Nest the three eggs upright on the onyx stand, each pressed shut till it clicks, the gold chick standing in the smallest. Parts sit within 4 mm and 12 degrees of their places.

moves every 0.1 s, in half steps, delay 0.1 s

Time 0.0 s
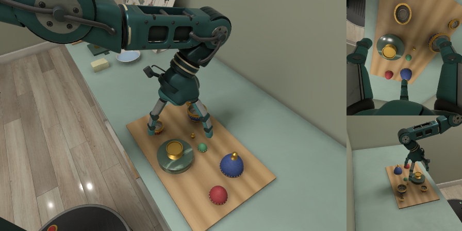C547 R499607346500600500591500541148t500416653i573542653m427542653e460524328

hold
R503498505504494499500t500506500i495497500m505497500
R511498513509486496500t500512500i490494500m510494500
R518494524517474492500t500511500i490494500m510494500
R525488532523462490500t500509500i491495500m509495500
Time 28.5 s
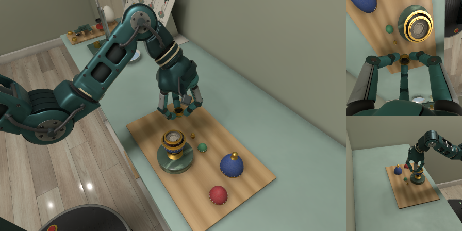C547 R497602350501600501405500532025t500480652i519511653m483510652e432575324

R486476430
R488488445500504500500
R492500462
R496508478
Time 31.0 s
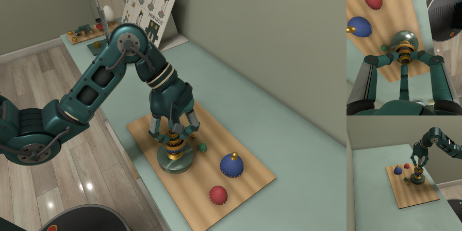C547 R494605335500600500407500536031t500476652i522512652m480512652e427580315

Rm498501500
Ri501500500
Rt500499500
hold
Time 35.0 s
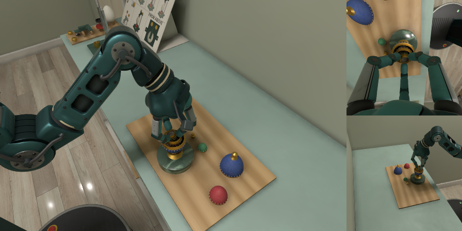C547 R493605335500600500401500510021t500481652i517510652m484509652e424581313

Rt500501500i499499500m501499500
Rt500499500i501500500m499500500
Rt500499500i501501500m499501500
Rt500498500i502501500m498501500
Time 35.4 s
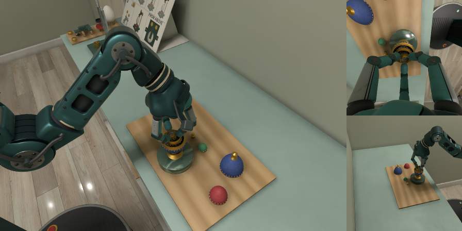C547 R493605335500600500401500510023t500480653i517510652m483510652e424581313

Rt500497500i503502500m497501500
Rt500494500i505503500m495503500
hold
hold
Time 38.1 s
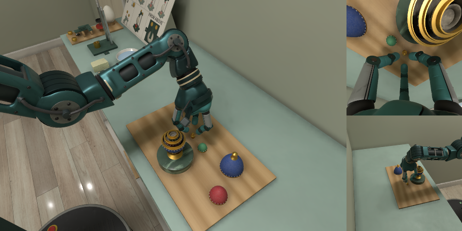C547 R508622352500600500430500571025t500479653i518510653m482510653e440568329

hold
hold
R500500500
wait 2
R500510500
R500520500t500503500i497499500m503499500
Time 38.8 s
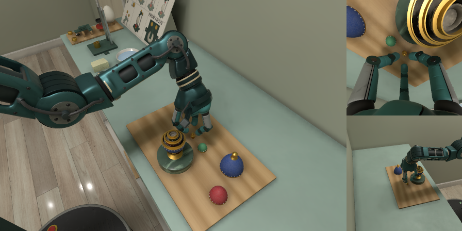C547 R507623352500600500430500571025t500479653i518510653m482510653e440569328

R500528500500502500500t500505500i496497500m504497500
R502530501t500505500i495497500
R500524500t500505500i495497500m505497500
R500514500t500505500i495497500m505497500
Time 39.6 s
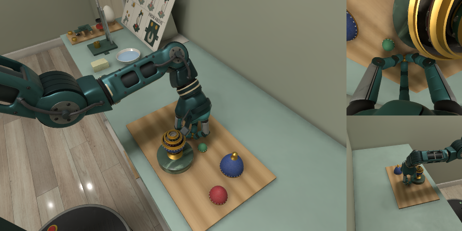C547 R508629352500600500430500572006t500488652i510506652m490506652e440569328

Rt500503499i497498499m503498499
Rt500504497i494497496m506497496
Rt500505497i493496496m507496496
Rt500505498
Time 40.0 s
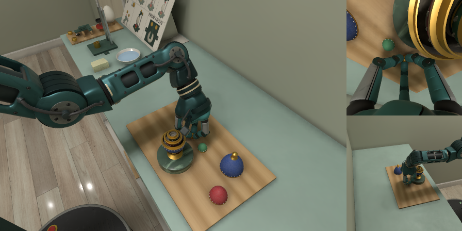C547 R508629352500600500430500572005t500489652i510505652m490506652e440569328

hold
hold
hold
R500492500
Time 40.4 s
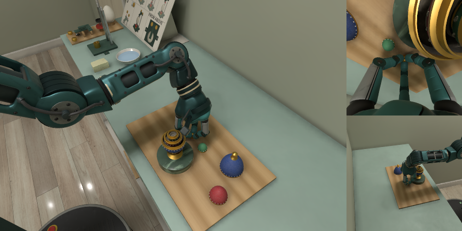C547 R508629352500600500430500572005t500490652i509505652m491505652e440569328

R500484500
R498466499500498500500
R495448495500496500500
R489426487500490500500
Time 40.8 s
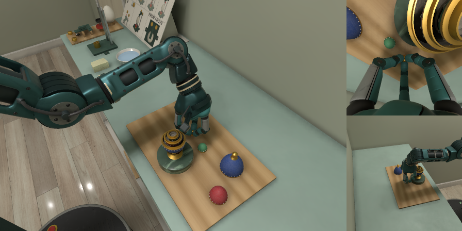C547 R507625352500600500430500571005t500490652i509505652m491505652e440569328

R482414474500482500500
R471408463500474500500
R463410453500468500500
R460422450499464502500
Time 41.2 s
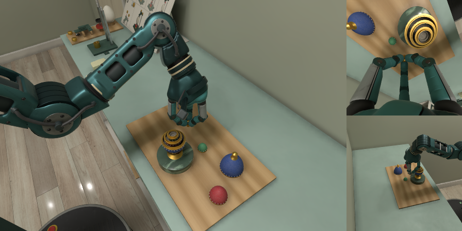C547 R503607346501600500421500561005t500490652i509505652m491505652e437572325

R462438450499464502500
R468458458499470502500
R475474468498476499500
R483490479498484501500
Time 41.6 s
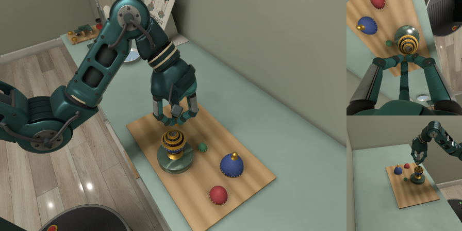C547 R496596337500600500409500541005t500490652i509505652m491505652e433576319

R489500487499490502500
R495504495
hold
hold
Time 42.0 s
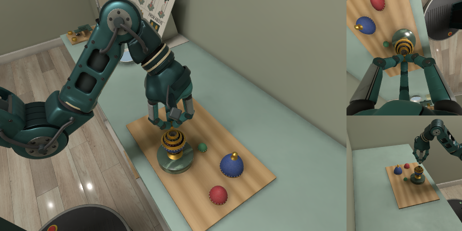C547 R494595335500600500406500535005t500490652i509505652m491505652e431578317

hold
R500500500
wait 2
R500512500
R500524500
R500534500
R500534500
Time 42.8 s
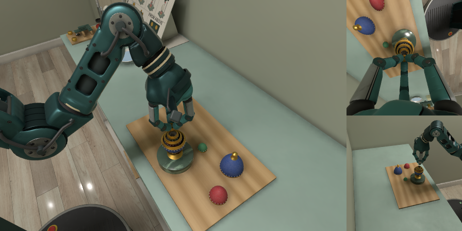C547 R494598335500600500406500535005t500490652i509505652m491505652e430578317

R500524500
R500514500t500504498i495498498m505498498
Rt500501499i498499499m502499499
R500502500t500499500i501500500m499500500
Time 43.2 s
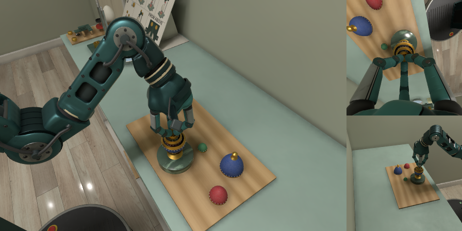C547 R494603335500600500406500535005t500490652i509505652m490506652e427580315

Rt500499500i501501500m499501500
Rt500498500i502501500m498501500
Rt500497500i502501500m498501500
Rt500494500i505503500m495503500
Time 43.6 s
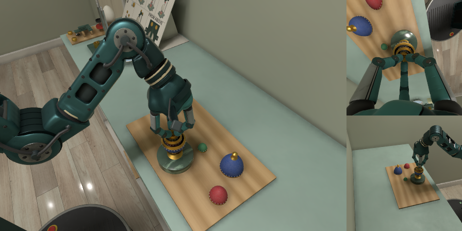C547 R494603335500600500406500535008t500488653i511506652m489506652e427580315

hold
Rt500496500
hold
hold
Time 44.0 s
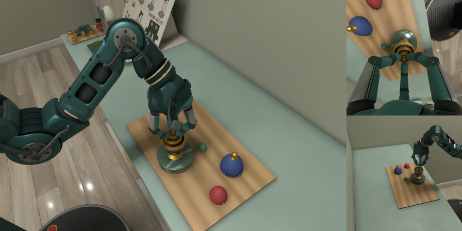C547 R494603335500600500406500535019t500482652i516509652m484509652e427580315

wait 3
R500488500t500495500i505503500m495503500
R504476501500498500500t500494500
R515466506500492500500
R527470509500484500500
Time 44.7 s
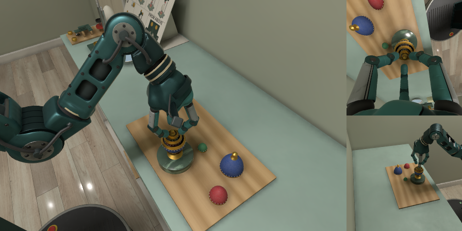C547 R494600335500600500406500534029t500477653i520511652m480511652e428579316

R540490513500476500500
R550518516500470500500
R553544519500466500500
R553560519501466498500
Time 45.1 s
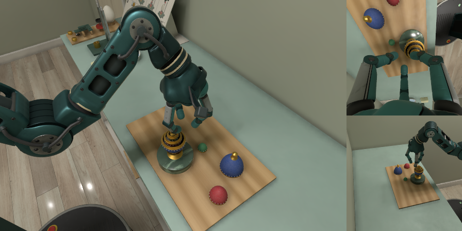C547 R503600338499600500401499517032t500475652i521512653m479512653e434576317

R550572516501468498500
R542576513501474498500
R530570510502480499500
R519560507502488499500
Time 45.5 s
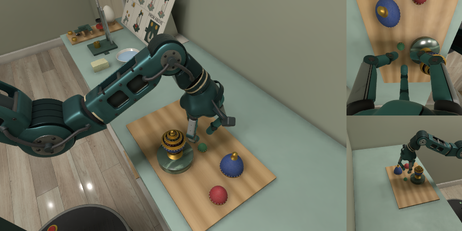C547 R512614341499600499400499497032t500475652i521512653m479512653e436575316

R510544503501494498500
R504530501
R502516501
hold
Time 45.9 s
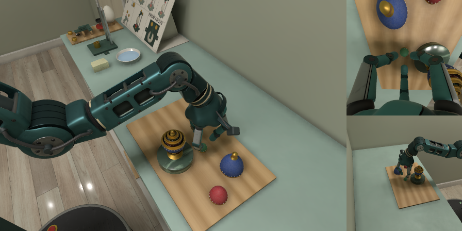C547 R514622341500600500400500492032t500475652i521512653m479512653e436575316

R500502500500498500500
hold
hold
R500498500
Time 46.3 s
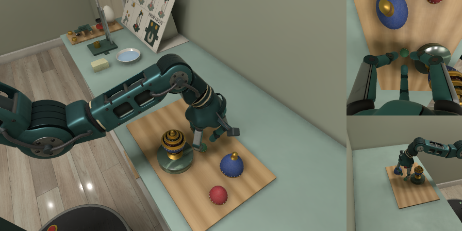C547 R514623341500600500400500491032t500475652i521512653m479512653e436575315

hold
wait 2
R500512500
R498526501
R498538501
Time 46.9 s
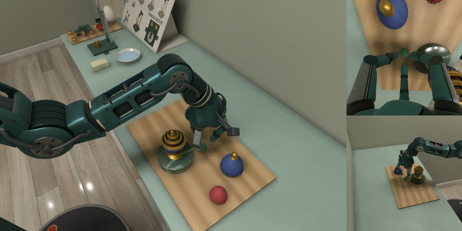C547 R514623341500600500400500491032t500475652i521512653m479512653e436575315

R498540501t500503500i497499500m503499500
R500532500t500502499i497498499m503498499
R500518500t500502499
R500506500t500501500i499500500m501500500
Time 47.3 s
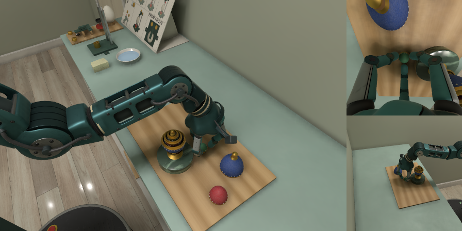C547 R514631342500600500400500491028t500477652i519511652m481511652e435576315

Rt500502500i498499500m502499500
Rt500500501i499500501m501500501
hold
Rt500501500i498499499m502499499
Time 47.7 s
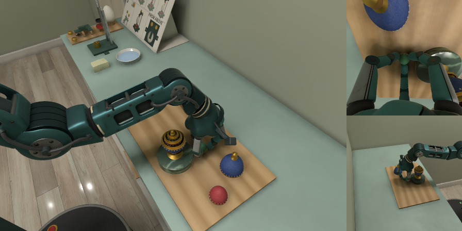C547 R514631342500600500400500492024t500479652i518510652m482510652e435576315

Rt500502500i498499500m502499500
Rt500502499i497498499m503498499
hold
Rt500502499i497498499m503498499
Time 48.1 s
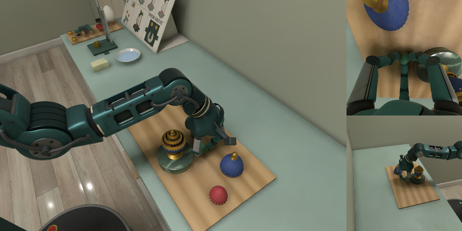C547 R514631342500600500400500492023t500479653i517510653m483510653e435576315

hold
hold
R500494500
R500486500
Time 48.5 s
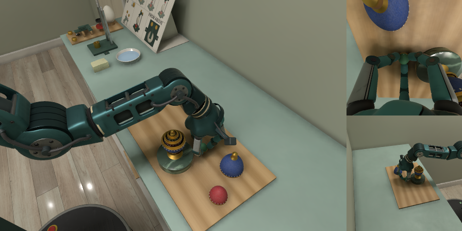C547 R514631342500600500400500492022t500479652i516509652m484509652e435576315

R498470499500502500500
R496454499500504500500
R490434497500506500500
R483418493500510500500
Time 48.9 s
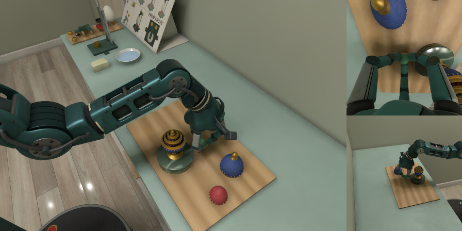C547 R513624341500600500400500493022t500479652i516509652m484509652e435576315

R473410491500516500500
R466408489499522502500
R456410486499526502500
R451416483499530502500
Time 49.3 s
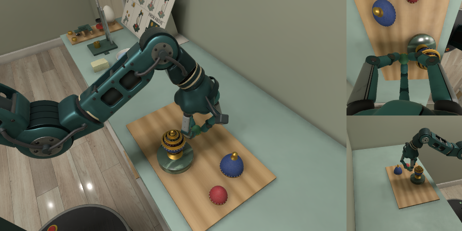C547 R508606340500600500400500505022t500479652i516509652m484509652e435576316

R447432481499532502500
R450448484499532502500
R458470487499528502500
R468488489499522502500
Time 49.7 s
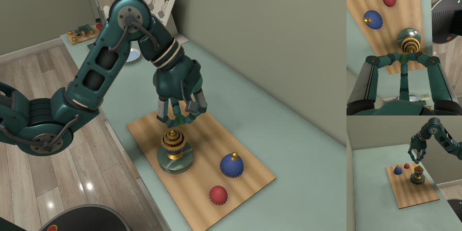C547 R497593336500600501404500527022t500479652i516509652m484509652e434576318

R479506492498514501500
R489514495
hold
hold
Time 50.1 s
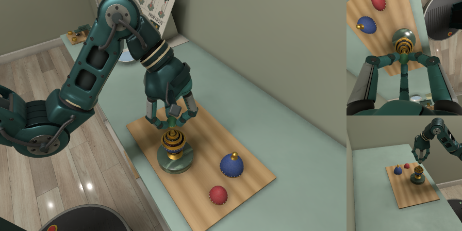C547 R493594335500600500406500535022t500479652i516509652m484509652e431577318

R500500500
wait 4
R500514500
R500528500
R500538500500502500500
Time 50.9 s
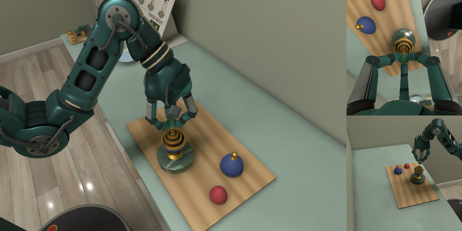C547 R493595335500600500406500535022t500479652i516509652m484509652e431578317

R500538500
R500530500
R500516500t500501500m502499499
R500506500i499499500m501500500
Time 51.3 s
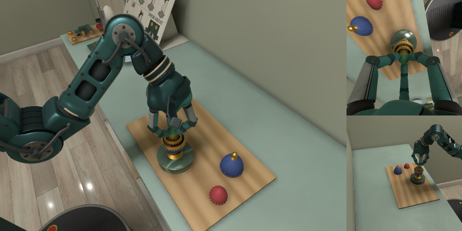C547 R493602335500600500407500536022t500479652i516509652m484509652e428580316

Rt500499500i501500500m499500500
Rt500499500i501501500m499501500
Rt500498500i502501500m498501500
Rt500497500i503501500m497501500
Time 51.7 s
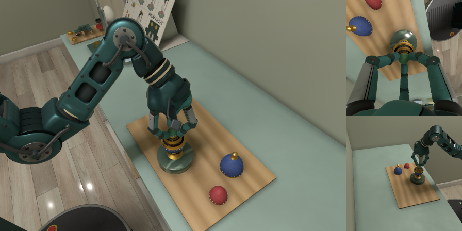C547 R493603335500600500407500536024t500478652i517510653m483510653e427580315

Rt500498500i504502500m496502500
hold
hold
hold
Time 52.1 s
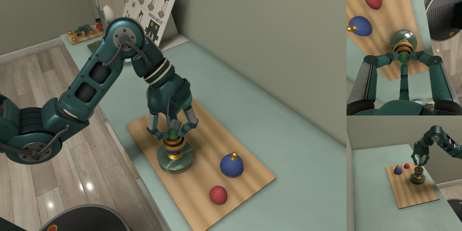C547 R493603335500600500407500536030t500476652i520512653m480512653e427580315

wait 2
R501490498
R501480498t500503500i497498500m503498500
R501476498t500508500i492495500m508496500
R501478498t500503500i498499499m502499499
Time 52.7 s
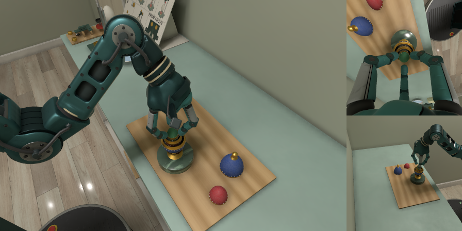C547 R493601335500600500407500536031t500476652i521512653m479512653e428579316

R501482498t500505498i493496497m507496497
R501488498t500503500i496498500m504498500
Rt500504501i497498501m503498501
R500498500t500503501i498499501m502499501
